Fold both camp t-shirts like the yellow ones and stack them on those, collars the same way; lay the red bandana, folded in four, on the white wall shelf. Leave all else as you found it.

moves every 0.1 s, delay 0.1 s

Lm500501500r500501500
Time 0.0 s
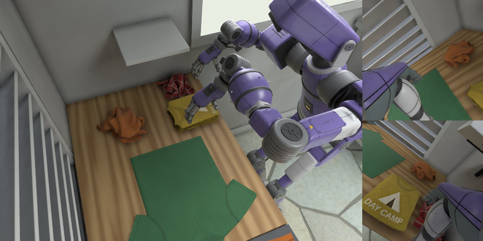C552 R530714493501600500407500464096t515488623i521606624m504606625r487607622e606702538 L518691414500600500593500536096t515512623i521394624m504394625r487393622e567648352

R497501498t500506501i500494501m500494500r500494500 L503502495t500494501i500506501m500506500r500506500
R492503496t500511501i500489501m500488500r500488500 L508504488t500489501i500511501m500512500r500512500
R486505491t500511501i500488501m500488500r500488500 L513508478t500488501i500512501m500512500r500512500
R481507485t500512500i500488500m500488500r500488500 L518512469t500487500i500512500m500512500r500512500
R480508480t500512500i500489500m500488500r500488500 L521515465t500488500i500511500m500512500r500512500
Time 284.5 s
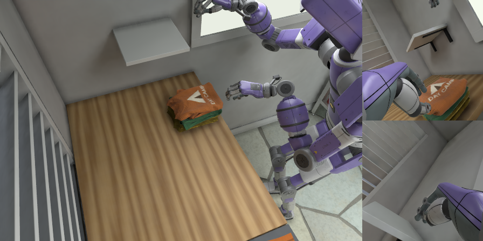C552 R517648511417553484448415489000t514555620i524546623m503551626r487551622e614700539 L555716459442580517581559497024t515472625i521434625m504434625r488434622e626732389

Rt498489504i500504502
Rt498490503
Rt498491503
Ri501502501
Rt497492502i502502501
Rm501499499
Rt497492502i502503501
Rt496491503
Rt496492502
hold
Rt495493501m500498499
R502503500500500499500t495492502i502504501m499500500r500502500
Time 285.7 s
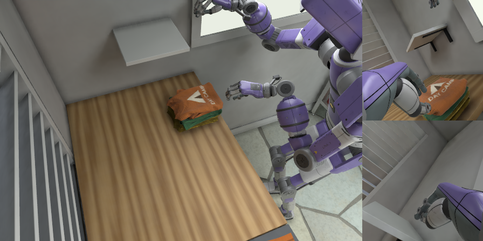C552 R517648511417553484448415489000t514552619i525547624m503551626r487551622e614700539 L555716459442580517581559497024t515472625i521434625m504434625r488434622e626732389

R506512500500500496500t495481504i503513503m499510501r499511501e506505499
R510523500501501493500t495467504i503527504m498524502r500518501
R514534500502501490500t496464502i502529503m500524501r500526500
R518543501503502486500t500477500i499520500m502515499r501519499
R519546501503502485500t502489500i498509498m502509498
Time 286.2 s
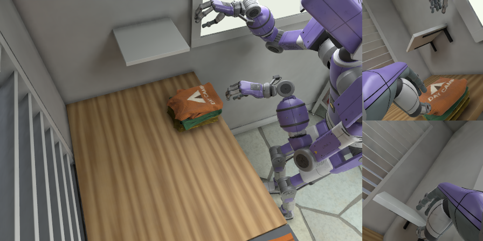C552 R523664511426566487435425489046t509516623i528578628m502575627r487577622e623704540 L555717459442580517581559497024t515472625i521434625m504434625r488434622e626732389

R519545500503503485500i498503498
R518544499502503484500t502499501i497501499r500501500
R518544500502504483500i497501499
R518545500503504482500t502501500i497500499
R518545500502504483500t502501500
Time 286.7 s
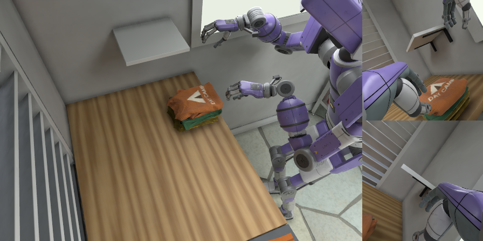C552 R534689511448585494415448490053t512512624i523581626m503580625r488580622e634707541 L555716459442580517581559497024t515472625i521434625m504434625r488434622e626732389

R517545500502505483500i499500500
R516543500501506482500i499500500e505504498
R515541500501507482500
R515541500501507483500
R514538500500507484500t501500501
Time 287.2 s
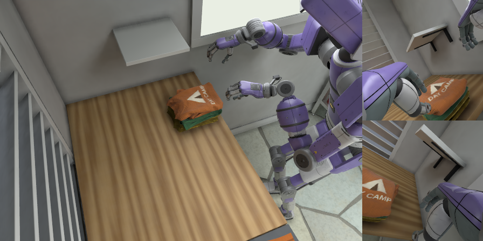C552 R543711511475597500403475499052t514513624i522581626m503580625r488580622e637708540 L555717459442580517581559497024t515472625i521434625m504434625r488434622e626732389

R514538500499508483500
R513537500499509483500
R512535500499509484500
R512534500498509485500
R511532501498508486500
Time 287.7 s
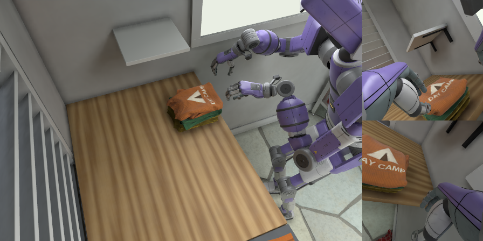C552 R553733511508600498402508517052t514513625i522580626m503580625r488580622e636711537 L555716459442580517581559497024t515472625i521434625m504434625r488434622e626732389

R509525501498507488500
R506515500498505492500
R502507500
R500501500
hold
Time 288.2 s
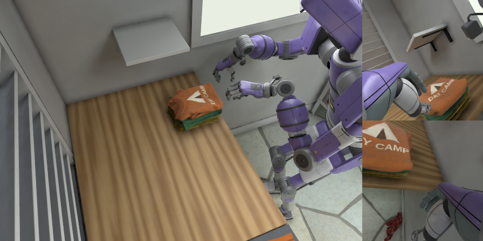C552 R556741511520598495405521523052t514513625i522580626m503580625r488580622e635713535 L555716459442580517581559497024t515472625i521434625m504434625r488434622e626732389

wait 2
R503510497500500501500
R506521492501501502500
R509532487501501503500
R512541483501501503500
R513546482501502504500
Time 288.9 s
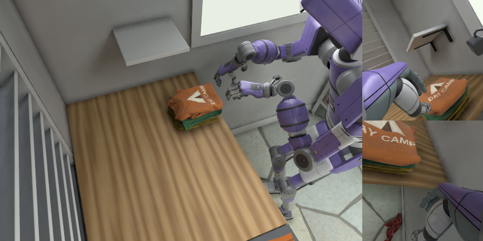C552 R558749508517598496405518524052t514513625i522580626m503580625r488580622e640716533 L555716459442580517581559497024t515472625i521434625m504434625r488434622e626732389

R513546482501502504500
R513545482501501504500
R513545482501501504500
R513545482501502504500
R514546482501502504500
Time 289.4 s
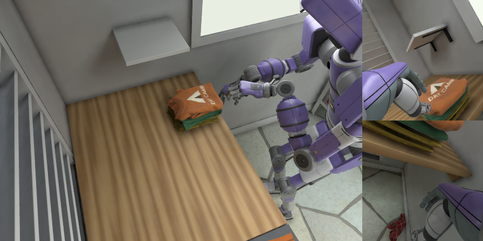C552 R565776497510599497405510528052t515513625i522580626m503580625r488580622e655724519 L555716459442580517581559497024t515472625i521434625m504434625r488434622e626732389

R514546482501502504500
R513545482501502504500
R512545482501501504500
R512543483501501504500
R511536486501501503500e505506477
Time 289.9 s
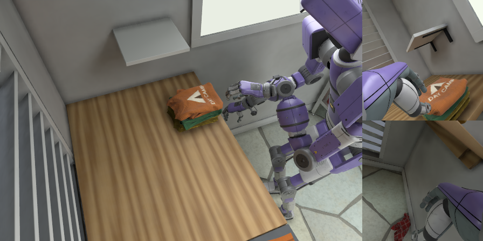C552 R572799489504600499405504531052t515513625i522580626m503580625r488580622e661728507 L555716459442580517581559497024t515472625i521434625m504434625r488434622e626732389

R508526490501501502500e502504483
R504513494e501502491
R501504498
hold
hold
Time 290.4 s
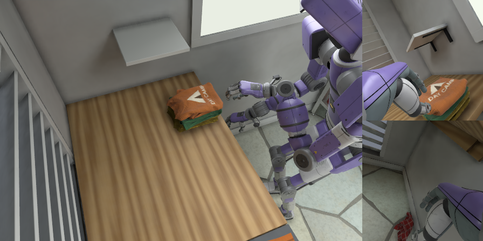C552 R575811484500600500405500532052t515513625i522580626m503580625r488580622e663730499 L555716459442580517581559497024t515472625i521434625m504434625r488434622e626732389

hold
hold
hold
R499499501
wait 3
B499499501
B497496504
B493491508
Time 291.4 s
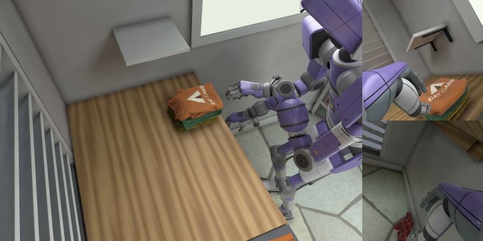C552 R575810484501600500405500532052t515513625i522580626m503580625r488580622e663730500 L555717459442580517581559497024t515472625i521434625m504434625r488434622e626732389

B489485512
B485480516
B481476520
B479473523
B477469526
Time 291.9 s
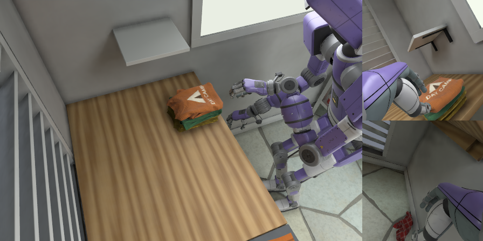C552 R579810489501600500404501527052t515513625i522580626m503580625r488580622e666730509 L561717463442580514581559502024t515472625i521434625m504434625r488434622e635732396

B475466528
B473464530
B473463530
B473463530
B472462532
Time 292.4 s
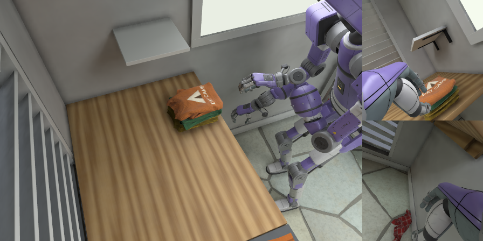C552 R586810499500600500401500517052t515513625i522580626m503580625r488580622e670730528 L571716471440580508580559510024t515472625i521434625m504434625r488434622e652732413

B473464531
B473465530
B475467527
B478470525
B481474522
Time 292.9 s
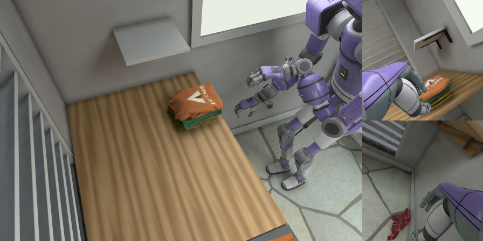C552 R593810510500600500400500506052t515513625i522580626m503580625r488580622e673730548 L581716481440580501578559519024t515472625i521434625m504434625r488434622e668732432

B483478519
B486481516
B489486511
B493492507
B497497503
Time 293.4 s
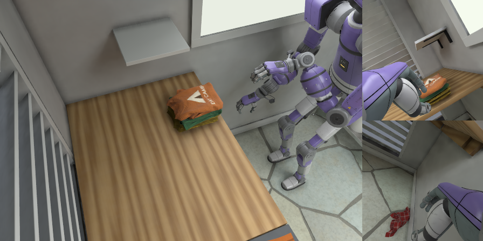C552 R596810517500600500400500499052t515513625i522580626m503580625r488580622e674730561 L587716488440580497577559524024t515472625i521434625m504434625r488434622e676732445

hold
hold
hold
hold
hold
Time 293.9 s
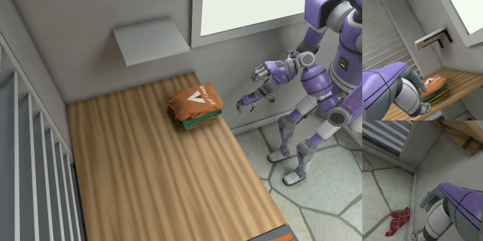C552 R597810518500600500400500498052t515513625i522580626m503580625r488580622e674730562 L587716488440580497577559525024t515472625i521434625m504434625r488434622e677732445

hold
L502505494500503498500
L505512487500506495500
L507519479501508492500
L509523474500510490500
L510526471500512490500e513492452
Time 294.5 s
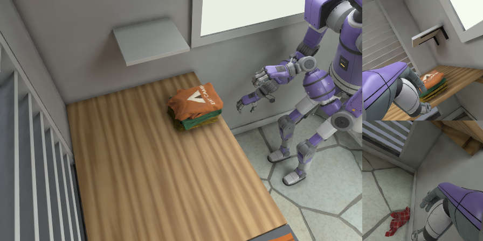C552 R597810518500600500400500498052t515513625i522580626m503580625r488580622e674730562 L589723481447585503584552517024t515472625i521434625m504434625r488434622e682732433

L509526471499513490500e512487450
L509526471498513489500e511484452
L510525472498512489500e510481455
L510526473498512490500
L509526472497513490500
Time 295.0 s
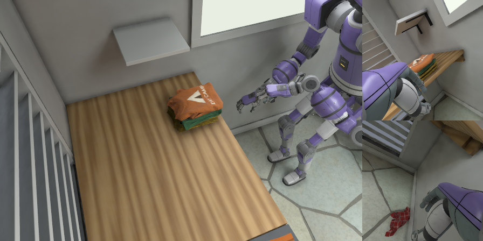C552 R597810518500600500400500498052t515513625i522580626m503580625r488580622e674730562 L596737466466594510594534495024t515472625i521434625m504434625r488434622e688723408

L510526472496513489500
L509525473496513490500
L510526473496513490500
L510527473495513490500
L510527473494513491500
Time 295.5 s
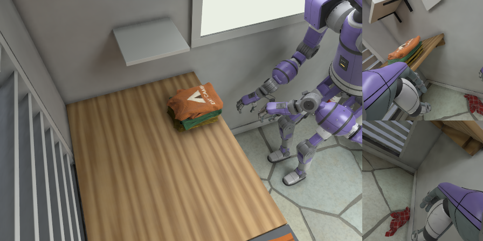C552 R597810518500600500400500498052t515513625i522580626m503580625r488580622e674730562 L602752451487599508594515469024t515472625i521434625m504434625r488434622e690710392

L509525475494512492500
L508520478495510493500
L506514485497507495500
L503508492498504497500
hold
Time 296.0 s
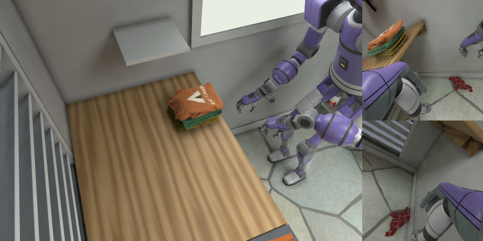C552 R597810518500600500400500498052t515513625i522580626m503580625r488580622e674730562 L606763439500600500588500452024t515472625i521434625m504434625r488434622e689703387

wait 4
L500500501
hold
hold
hold
R500501500 L500502500
R501505501e504505496 L500506500e500506500
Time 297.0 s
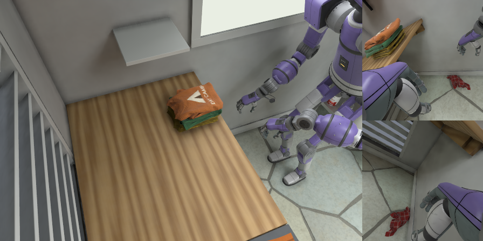C552 R597810518500600500400500498052t515513625i522580626m503580625r488580622e674730562 L606763439500600500587500452024t515472625i521434625m504434625r488434622e688704387

R502510501e507511493 L501511501e501513501
R502515500e508515492 L501515501e502519501
R501518500500500500500e506518492 L501517500e502523502
R500522501e505521491 L501522500e502526502
R500525500e504522490 L500526500e501527503
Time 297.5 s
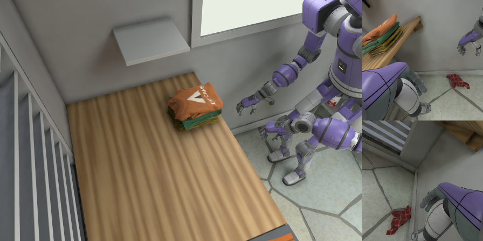C552 R598817518501600500400501498052t515513625i522580626m503580625r488580622e677736558 L607770440500600500587500452024t515472625i521434625m504434625r488434622e689711387

R500523500500500500500e503521491 L499524500500500500500e501525503
R500521500e503520494 L500521499e501523502
R499521500e502520494 L500521499e501523501
R500521500e502520494 L500521500e501523501
R500519500e502519496 L500519500e500521501
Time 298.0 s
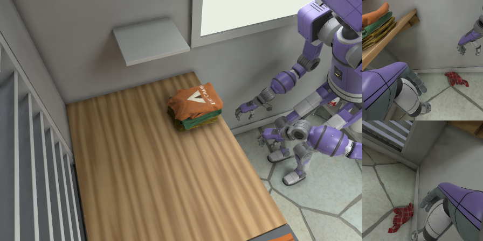C552 R598830518501600500400501498052t515513625i522580626m503580625r488580622e679748554 L607783440501600500587500451024t515472625i521434625m504434625r488434622e690725388

R499519500e501519495 L500519500e500521501
R499521500e501519494 L500521500e500522501
R500520499e501518495 L499520500e500521501
R500520500e501518496 L500519500e500521501
R500518500e501518496 L500518500e500521501
